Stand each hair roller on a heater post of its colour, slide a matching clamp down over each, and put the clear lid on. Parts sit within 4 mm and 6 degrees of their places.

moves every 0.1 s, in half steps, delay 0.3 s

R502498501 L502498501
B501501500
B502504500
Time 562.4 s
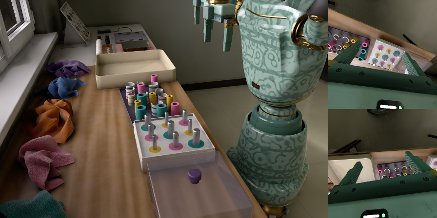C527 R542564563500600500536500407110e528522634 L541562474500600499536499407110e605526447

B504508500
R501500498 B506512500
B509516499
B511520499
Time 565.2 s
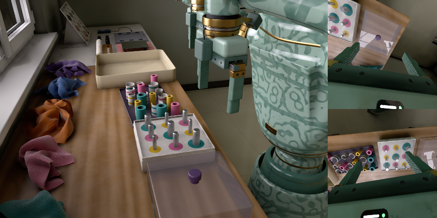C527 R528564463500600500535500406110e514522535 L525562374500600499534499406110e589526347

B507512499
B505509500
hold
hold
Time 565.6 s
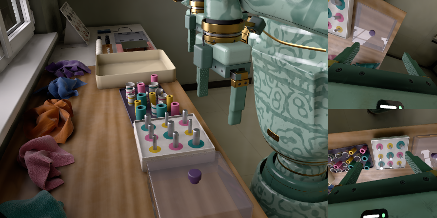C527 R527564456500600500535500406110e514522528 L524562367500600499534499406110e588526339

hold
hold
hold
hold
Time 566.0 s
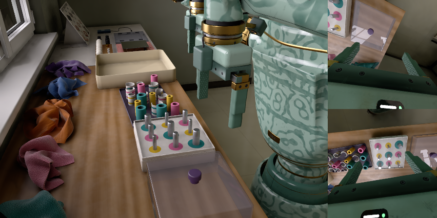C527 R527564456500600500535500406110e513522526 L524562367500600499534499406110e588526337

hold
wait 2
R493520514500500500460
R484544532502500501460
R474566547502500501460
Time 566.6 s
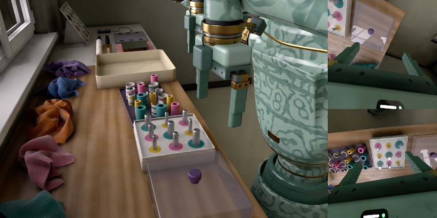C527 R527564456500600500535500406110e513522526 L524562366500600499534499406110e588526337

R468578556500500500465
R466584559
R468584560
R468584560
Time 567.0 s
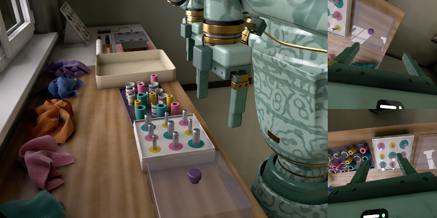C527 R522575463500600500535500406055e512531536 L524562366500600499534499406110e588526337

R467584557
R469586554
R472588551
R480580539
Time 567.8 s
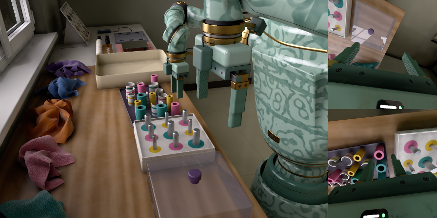C527 R509611485500600500535500406043e516552557 L524562366500600499534499406110e588526337

hold
hold
hold
hold
hold
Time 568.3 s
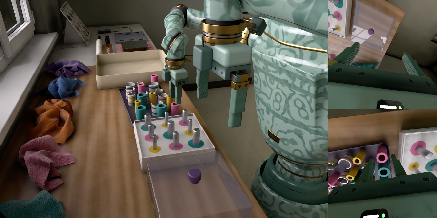C527 R508614486500600500535500406043e517552558 L524562366500600499534499406110e588526337

R497512501
R495526502
R497530501
R500528500
R500520500
R502512501
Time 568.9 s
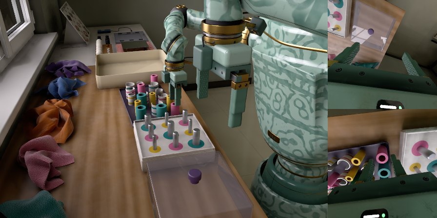C527 R508618486500600500534500406043e516554557 L524562366500600499534499406110e588526337

hold
R502500501
R500500500500498500484
hold
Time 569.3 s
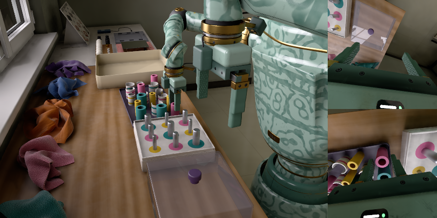C527 R507622486500600500534500406043e516556557 L524562366500600499534499406110e588526337

R502498501500500500500
hold
R502494501
R500466500500500500493
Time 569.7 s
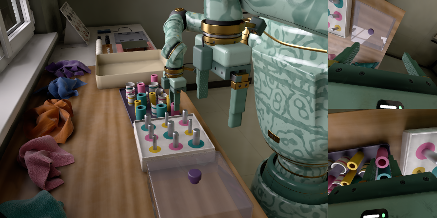C527 R507622486500600500535500406032e516556557 L524562366500600499534499406110e588526337

R501436498500500500504
R502414487
R503408477
R504416455
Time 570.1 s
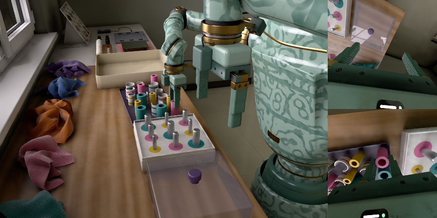C527 R507615486500600500535500406031e517553558 L524562366500600499534499406110e588526337

R507430436
R510448418
R511466410
R510482418
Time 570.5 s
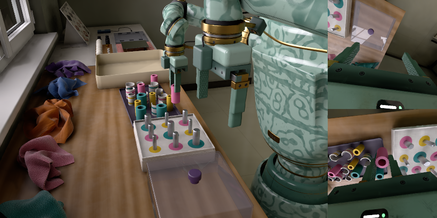C527 R508597477500600500535500406031e513544549 L524562366500600499534499406110e588526337

R508492435e484486434
R506498465
hold
R500500500
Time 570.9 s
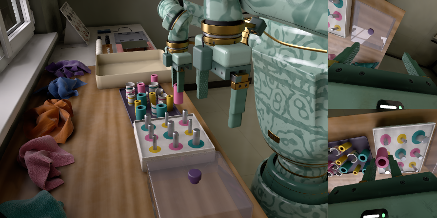C527 R510593460500600501535501406031e507539532 L524562366500600499534499406110e588526337

hold
hold
hold
R513504506
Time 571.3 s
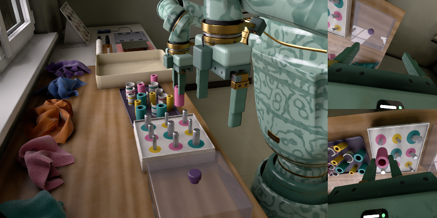C527 R511593458500600500535500406031e507539531 L524562366500600499534499406110e588526338

R523510512
R523514512
R521516508
R515516505
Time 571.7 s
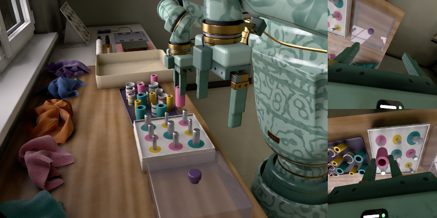C527 R513594459500600500535500406031e507540532 L524562366500600499534499406110e588526337

R507516504
R504516502
R502518501
R500524500
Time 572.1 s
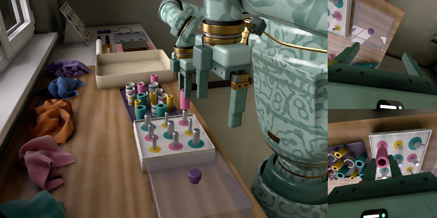C527 R516598461500600500535500406031e507542533 L524562366500600499534499406110e588526337

R500532500
R502540501
R502544501
R502536501
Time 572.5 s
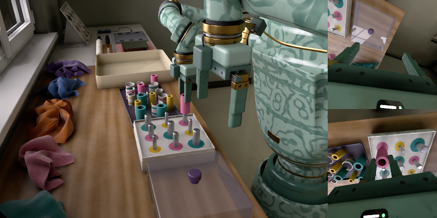C527 R516603461500600500535500406031e506545533 L524562366500600499534499406110e588526337

R502524501
R502512501
hold
hold
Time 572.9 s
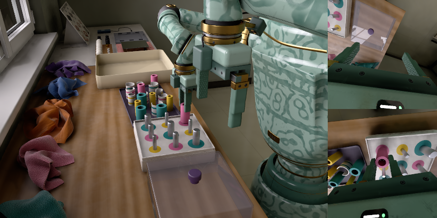C527 R516611461500600500535500406031e505549532 L524562366500600499534499406110e588526337

R502498501500500500510
R502500501500500500508
hold
hold
R500494500
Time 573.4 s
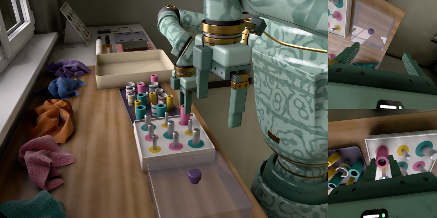C527 R516612461500600500535500406041e505549532 L524562366500600499534499406110e588526337

R500472500
R494452504499502502500
R471456514500504500500
R444472528500508500511
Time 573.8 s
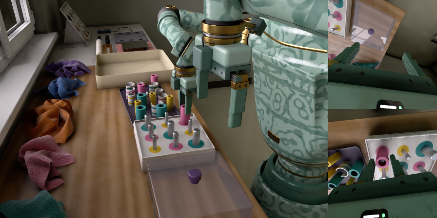C527 R516611461500600500535500406039e505548532 L524562366500600499534499406110e588526337

R423490538500510500500
R413500544500512500500
R408508546502514501500
R408512546502514501500
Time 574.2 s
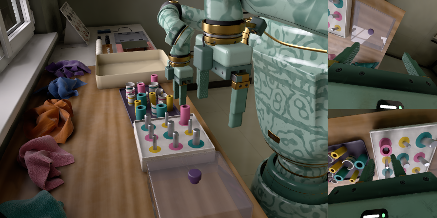C527 R507603465500600500531500405050e508545539 L524562366500600499534499406110e588526337

R411522545502512501500
R419532542502512501500
R439544532501510503500
R463546520499508502500
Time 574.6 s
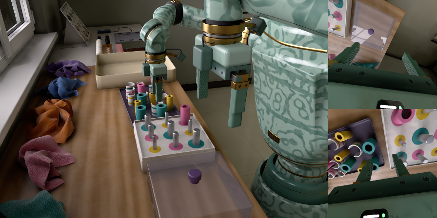C527 R488605474501600500522500402050e510547544 L524562366500600499534499406110e588526337

R485530508
R496510503
hold
hold
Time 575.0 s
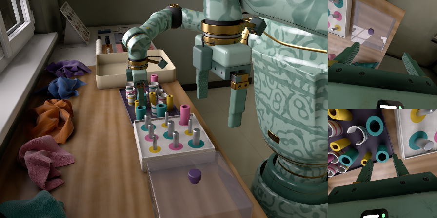C527 R476614480501600500515500401050e509551545 L524562366500600499534499406110e588526337

R499512497
R499526497
R501532498
R500528500
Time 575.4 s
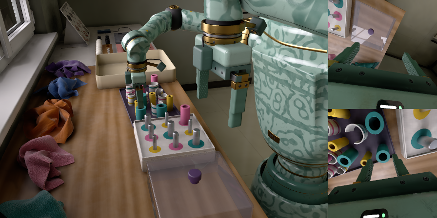C527 R476615480500600500515500401050e509552545 L524562366500600499534499406110e588526337

R500518500
R502510501
R502504501
hold
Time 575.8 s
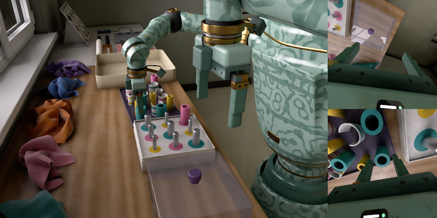C527 R476621480500600500515500401050e508555544 L524562366500600499534499406110e588526337

hold
R502498501500500500482
hold
hold
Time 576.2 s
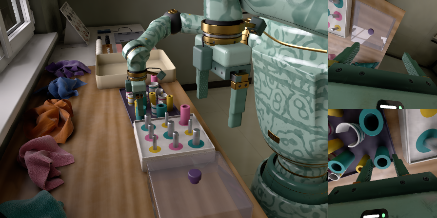C527 R476622480500600500515500401050e508555544 L524562366500600499534499406110e588526337

hold
R501480498500500500493
R501446498500500500504
R505420494
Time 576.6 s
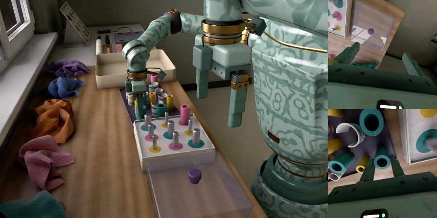C527 R476622480500600500515500401038e508555544 L524562366500600499534499406110e588526337

R513406482
R526410466
R541424449
R553442435
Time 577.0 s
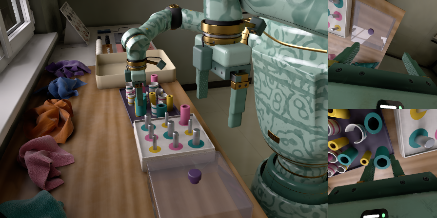C527 R477607478500600500515500401038e509548544 L524562366500600499534499406110e588526337

R560460425
R564476420500500500500
R566488417
R568494417
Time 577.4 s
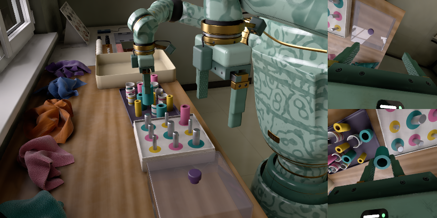C527 R489594463500600500515500401038e508541535 L524562366500600499534499406110e588526337

R568498417
R566498417497500501500
R566498417
R561498421
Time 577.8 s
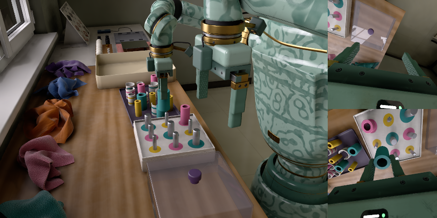C527 R502593447500600501515501401038e505539519 L524562366500600499534499406110e588526337

R553500435
R535500457
R515498483
R504498497
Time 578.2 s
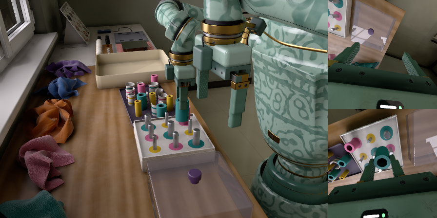C527 R514593431500600501515501401038e505539503 L524562366500600499534499406110e588526337

hold
hold
R514504503
R529510505
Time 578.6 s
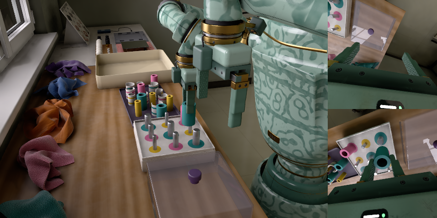C527 R516593428500600500515500401038e506539500 L524562366500600499534499406110e588526337

R530514506
R526516506
R516516504
R508516502
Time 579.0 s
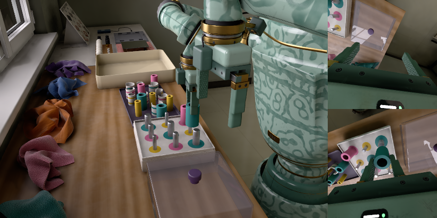C527 R520595429500600500515500401038e505540500 L524562366500600499534499406110e588526337

R504516502
R502518501
R502524501
R502534501
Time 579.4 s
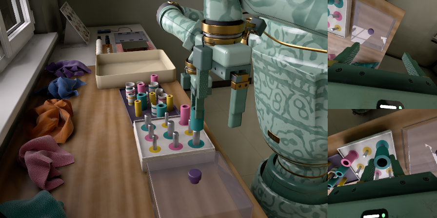C527 R523599430500600500515500401038e505542500 L524562366500600499534499406110e588526337

R502540501
R502544501
R502536501
R502526501
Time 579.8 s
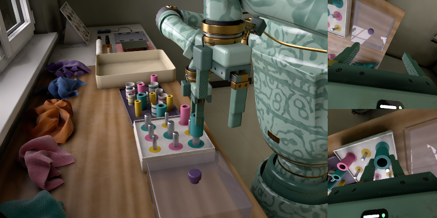C527 R523606430500600500515500401038e504546500 L524562366500600499534499406110e588526337

hold
R502502501
hold
hold
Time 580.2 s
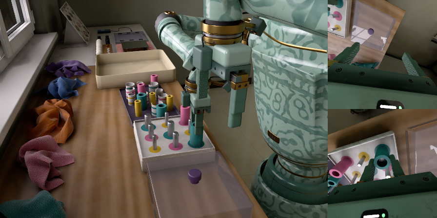C527 R522612430500600500515500401038e503550499 L524562366500600499534499406110e588526337

R502500501500500500510
R502500501500500500508
hold
R502498501
R502484501
R498460504
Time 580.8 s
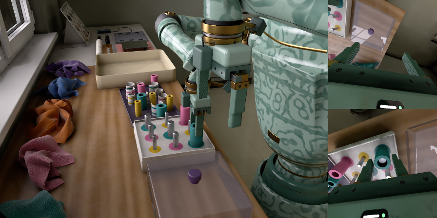C527 R522612430500600500515500401046e503550499 L524562366500600499534499406110e588526337

R487452518500502500500
R469464540
R451482563500502500490
R439494577500504500500e497502588
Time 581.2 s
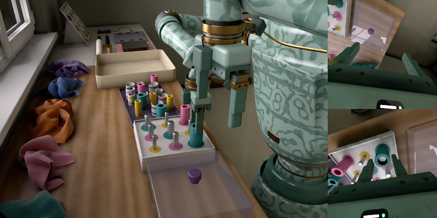C527 R521605431500600500515500401046e504546502 L524562366500600499534499406110e588526337

R436498584e501506592
R435498586502504501500
R433498585503504499500
R434500583503504499500
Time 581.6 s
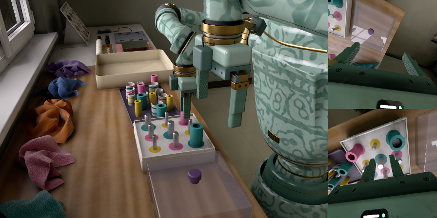C527 R511603444500600499513499401036e503545519 L524562366500600499534499406110e588526337

R433502585502504501500
R433504585502504501500
R436506584500504500500
R436510584500504500500
